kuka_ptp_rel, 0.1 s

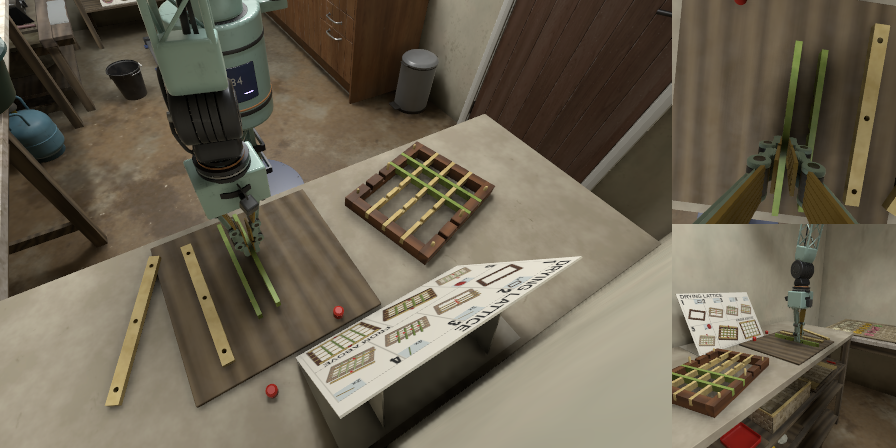R joints 15 49 117 -1 13 -14, 683 -179 52, 0 -1 -100, 0 -100 1, 9. Torso joints 221. Camera 1128 -228 680, -51 32 -80, 49 87 3

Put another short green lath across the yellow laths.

PTP_REL {A1 -0.38, A2 -1.35, A3 0.02, A4 1.22, A5 1.50, A6 -1.30}
GRIP(0.0)
